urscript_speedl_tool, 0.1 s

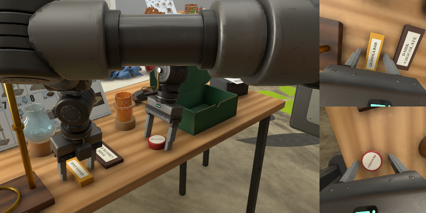R -10 458 759, -20 97 -17, -65 0 76, 86. L -214 458 617, -16 97 20, 78 0 63, 64. Base. Camera 476, 0 42 91, 100 1 0

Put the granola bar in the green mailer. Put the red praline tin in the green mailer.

speedl(in_tool([0.000, 0.000, 0.000, 0.00, 0.00, 0.00]), a=5) # right
rq_move(56) # right
speedl(in_tool([0.003, -0.001, 0.002, 0.00, 0.00, 0.00]), a=5) # left
rq_move(107) # left
set_base([0.000, 0.000, 0.00])
